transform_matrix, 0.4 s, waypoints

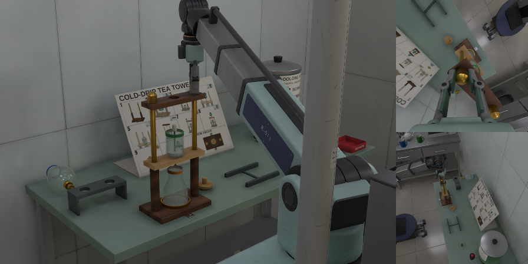R 706 -201 378, -1 0 -100, -83 56 0, 27. Base. Camera -512 799 791, 72 -60 -33, -64 -77 0
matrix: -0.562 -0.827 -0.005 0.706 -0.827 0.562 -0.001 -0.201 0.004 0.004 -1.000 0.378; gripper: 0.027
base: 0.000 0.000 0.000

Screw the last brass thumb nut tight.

matrix: -0.985 0.172 -0.001 0.707 0.172 0.985 -0.005 -0.202 0.000 -0.005 -1.000 0.378; gripper: 0.000
